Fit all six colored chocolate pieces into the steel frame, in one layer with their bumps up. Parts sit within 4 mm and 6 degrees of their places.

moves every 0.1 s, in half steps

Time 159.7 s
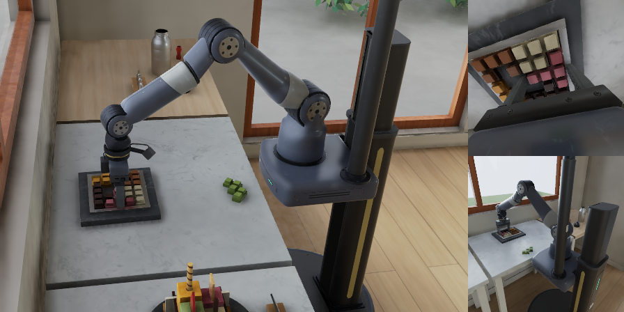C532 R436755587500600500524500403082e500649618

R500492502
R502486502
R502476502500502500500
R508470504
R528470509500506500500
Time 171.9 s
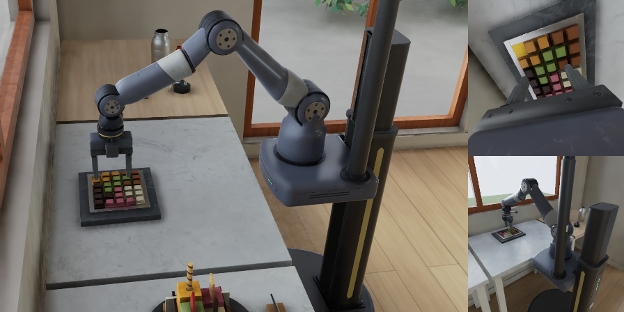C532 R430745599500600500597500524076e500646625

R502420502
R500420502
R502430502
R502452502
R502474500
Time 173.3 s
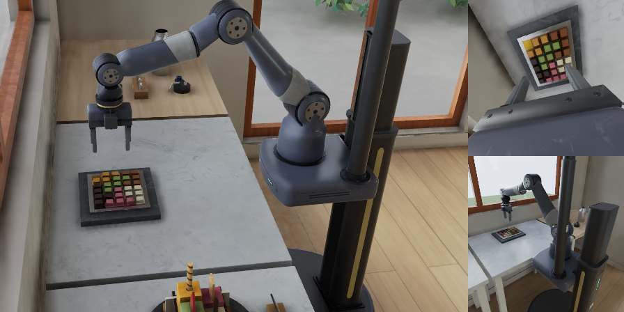C532 R430726599500600500597500524076e506640627

done
